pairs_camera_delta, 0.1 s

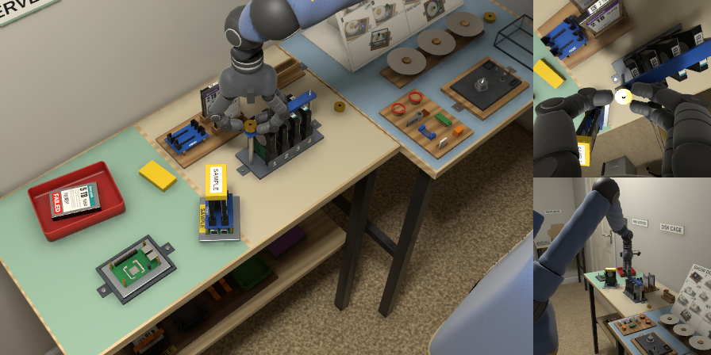R -35 -103 1395, 0 61 79, 99 -10 8, 25, tips 0 -24 158, 15 23 161, -15 23 160. Camera 1170, 0 -61 -79

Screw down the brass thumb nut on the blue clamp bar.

position x=+1 y=-1 z=-1 rotation rx=+0.0 ry=-16.8 rz=-21.8 thumb thumb_x=+0 thumb_y=-1 thumb_z=+0 index index_x=+0 index_y=+0 index_z=+0 middle middle_x=+0 middle_y=-1 middle_z=+0
